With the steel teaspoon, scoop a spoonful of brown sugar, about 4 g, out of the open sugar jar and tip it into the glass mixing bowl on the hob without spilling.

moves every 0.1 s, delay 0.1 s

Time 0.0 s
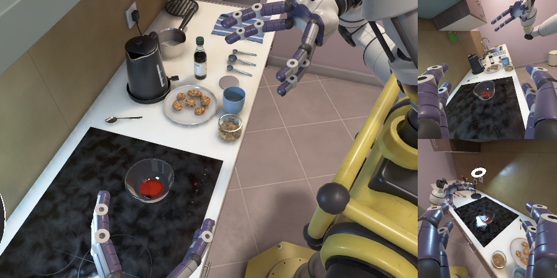C552 R531630420418529450447497585202t529383735i529616735m471616735r471384735e648684536 L471668322509507599594534489202t529617735i529383734m471383734r471617734e519759200

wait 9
L499500502t500499500i500501500m500501500r500499500
R502500502 L497500509498500497500t500488500i500512500m500512500r500488500
R504500504 L493500519495499493500t500488500i500512500m500512500r500488500
R507500508 L489499530491498489500t500490500i500511500m500511500r500489500
R510500511 L486499538489497486500t500494500i500511500m500511500r500489500
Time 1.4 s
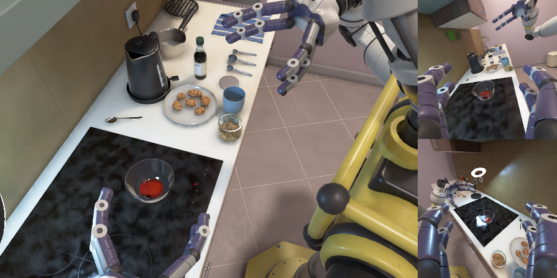C552 R532630421418529450447497585202t529383735i529616735m471616735r471384735e651684536 L469668328509511599596526488184t529605735i529395735m471395735r471605735e510751196

R513500515 L484500541489497485500t500495500i500511500m500511500r500489500
R516500517 L484501541489496486500t500494500i500511500m500511500r500489500
R518500520 L484502541489495486500t500493500i500511500m500511500r500489500e451440484
R519500521 L485502539490494487500t500492500i500511500m500511500r500489500e455438488
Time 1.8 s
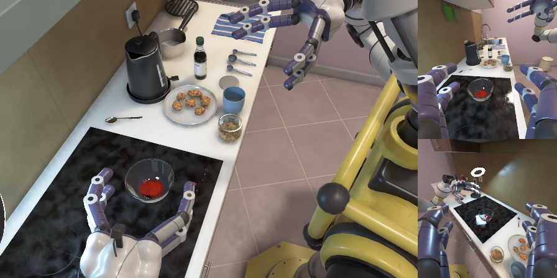C552 R538630428418529450447497585202t529383735i529616735m471616735r471384735e664686536 L463669345510526596599502489163t529597735i529409735m471409735r471591735e487726188

R516500519 L488502532492494490500t500492500i500511500m500511500r500489500
R513500515 L490502525494495492500t500492500i500511500m500511500r500489500e474455495
R511500512 L492502520496495493500t500491500i500511500m500511500r500488500e481458495
R511500512 L492502519496495494500t500491500i500512500m500512500r500488500e482466500
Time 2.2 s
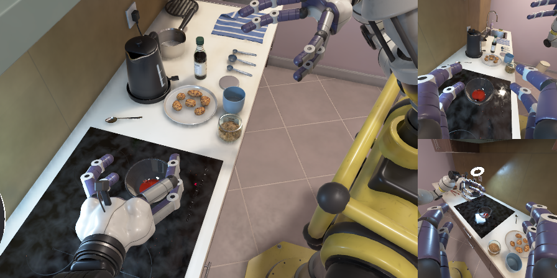C552 R544630435418529450447497585202t529383735i529616735m471616735r471384735e676688535 L458671357510537593599485495137t529586735i529423735m471423735r471577735e474704185

R512500513 L492502519496496494500t500491500i500512500m500512500r500488500e481483512
R512500514 L492502519496496494500t500490500i500512500m500512500r500488500e480500524
R512500514 L492502520495496494500t500490500i500512500m500512500r500488500e477508533
R512500514 L493502521495496494500t500491500i500512500m500512500r500488500e477511539
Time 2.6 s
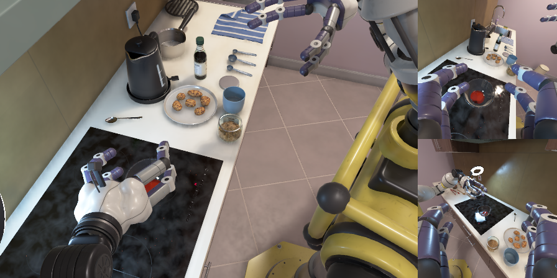C552 R549630441418529450447497585202t529383735i529616735m471616735r471384735e686689534 L455672365508542590597476502110t529573735i529438735m471438735r471562735e465701194

R515501517 L492503525493495492500t500489500i500512499m500512499r500488498e475515546
R517501519 L490505529492494490500t500488500i500512491m500512491r500488490e473508550
R520501522 L489506533491493490500t500488500i500512484m500512484r500489484e471497553
R522500524 L487506536489492489500t500488499i500512479m500512479r500488480
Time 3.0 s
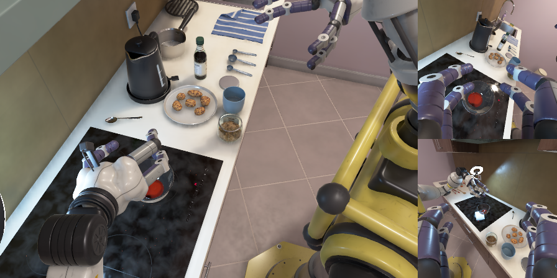C552 R556630448418529450447497585202t529383735i529616735m471616735r471384735e696693530 L451674376508550586592464512078t529559735i529455729m471455729r471545728e454705214

R522500525 L487507538489491489500t500487490i500511485m500511485r500489486
R521500524e506520491 L486508538489490489500t500488484i500510493m500510493r500490493
R520501522 L486509538489489489500t500489481i500509498m500509498r500491498
R518500520 L486510536489488489500t500489486r500494500
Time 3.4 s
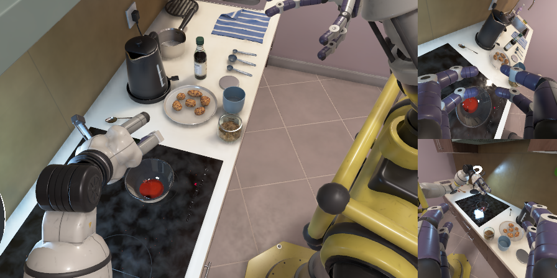C552 R565630458418528450447497585202t529383735i529616735m471616735r471384735e699703526 L445678391508562578582451530046t529541721i529469711m471469711r471531711e444700237

R515500517 L488510535489488490500t500491492i500505500m500505500r500495500
R513500514 L488511534489488491500t500493497i500505500m500505500r500495500
R510500511 L488511534489487491500t500493499
R507500508 L488512533489487491500r500497500
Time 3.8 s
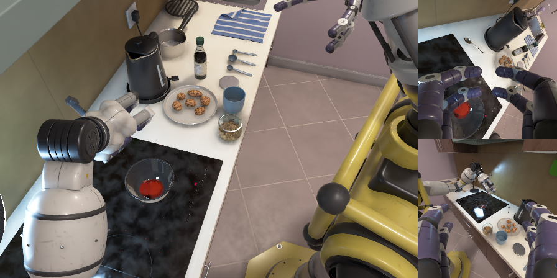C552 R572630465418528450447497585202t529383735i529616735m471616735r471384735e700707524 L440683406508573568567445551027t529529711i529476711m471476711r471524711e438694258

R504500504 L488512532489486492500t500496500
L489513530490486493500t500496500
R500500501 L490514530490486493500t500499499i500503499m500503499r500497499
L490515529490485493500t500498500i500501500m500501500r500500499
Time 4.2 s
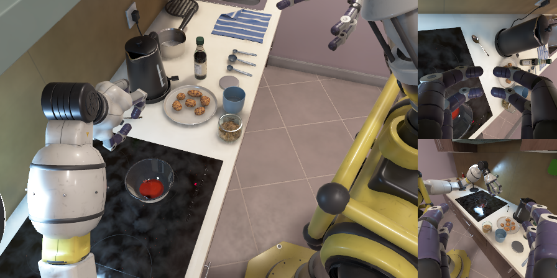C552 R573630467418529450447497585202t529383735i529616735m471616735r471384735e700707524 L435689418507582557548447570020t529523711i529478710m471478710r471522711e437688277

L489514528490485494500r500501500
L491514526490485495500i500499501m500499501
L491515525490485496500
L492516525490484496500i500499500m500499500
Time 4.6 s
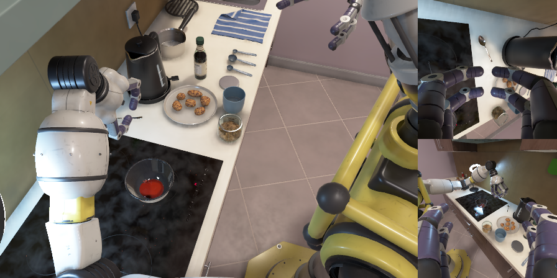C552 R573630467418529450447497585202t529383735i529616735m471616735r471384735e701707524 L430695429506589545525455586018t529522711i529479711m471479711r471522710e438682295

L492516522490484496500e509492538
L493516520490484497500e510491537
L493518520490484498500e509486532
L494518519490484498500e507478527
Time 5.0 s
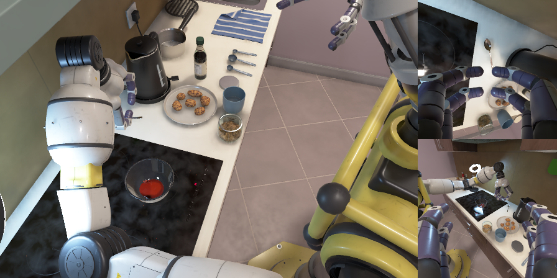C552 R573630467418529450447497585202t529383735i529616735m471616735r471384735e701707524 L427702438505595531502469595018t529522711i529478710m471478710r471522710e442677311

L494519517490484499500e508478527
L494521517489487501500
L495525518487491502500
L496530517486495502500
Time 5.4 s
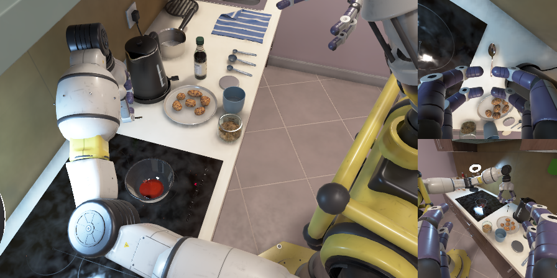C552 R573630467418529450447497585202t529383735i529616735m471616735r471384735e701707524 L425711444503599515482486597018t529522711i529478710m471478710r471522710e448668327

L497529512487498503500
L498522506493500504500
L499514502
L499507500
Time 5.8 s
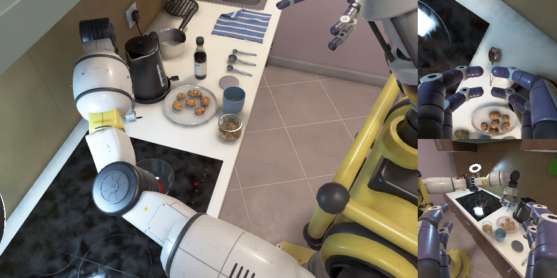C552 R573630467418529450447497585202t529383735i529616735m471616735r471384735e700707524 L423721448501600499479501598018t529522711i529478710m471478710r471522710e455665339

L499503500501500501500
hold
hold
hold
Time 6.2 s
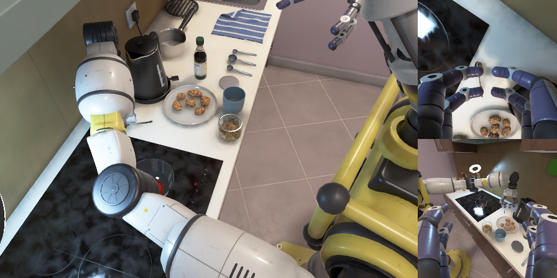C552 R573630467418529450447497585202t529383735i529616735m471616735r471384735e700707524 L423722448500600500479500598018t529522711i529478710m471478710r471522710e454666338

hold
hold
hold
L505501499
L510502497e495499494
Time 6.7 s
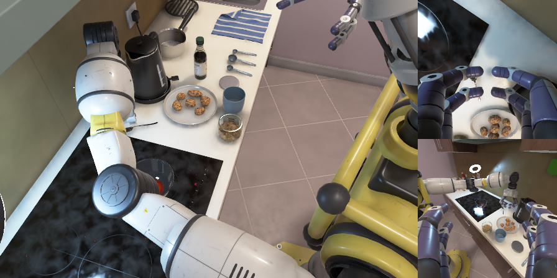C552 R573630467418529450447497585202t529383735i529616735m471616735r471384735e700707524 L423722448500600500479500598018t529522711i529478710m471478710r471522710e454666337

L517503495500499500500e492497489
L520503494500497500500e491495487
L523505493500495499500e491495487
L522508493500493498500
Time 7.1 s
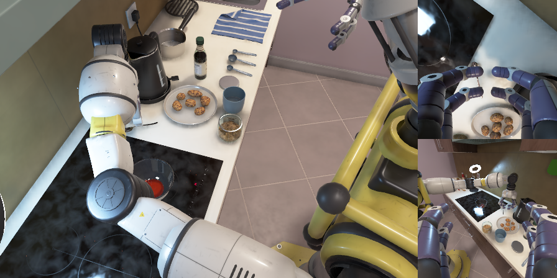C552 R573630467418529450447497585202t529383735i529616735m471616735r471384735e700708524 L431724446498600500476499597018t529522711i529478710m471478710r471522710e450665332

L519510494500493498500
L516512495499494498500
L510512497499496498500
L505511498
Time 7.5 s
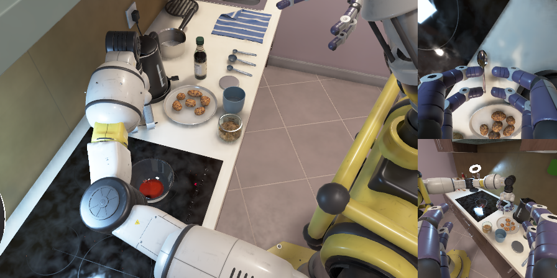C552 R573630467418529450447497585202t529383735i529616735m471616735r471384735e700707524 L439728444498600500467499594018t529522711i529478710m471478710r471522710e449669329

L502509499
L502508499
L501507500
L500507500
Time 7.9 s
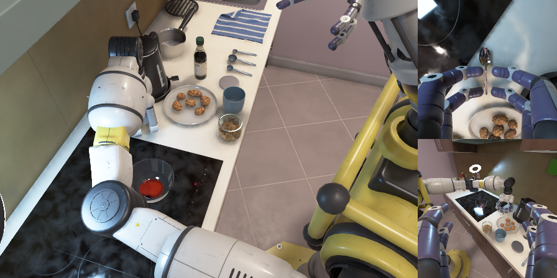C552 R573630467418529450447497585202t529383735i529616735m471616735r471384735e700707524 L440732444500600500466500594018t529522711i529478710m471478710r471522710e449671328

L500506500
L500504500
hold
hold
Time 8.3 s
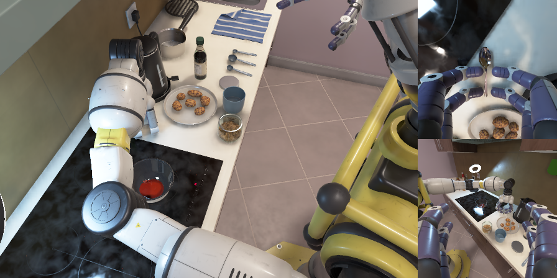C552 R573630467418529450447497585202t529383735i529616735m471616735r471384735e700707524 L440733444500600500466500594018t529522710i529478710m471478710r471522710e449671328

hold
Lm500500501
Lt500495500i500505500m500504500r500495500
L501501500
Lt500496500m500505500
Lt500499499i500504498m500504498r500497498
L498500500t500494496i500511494m500511494r500489494
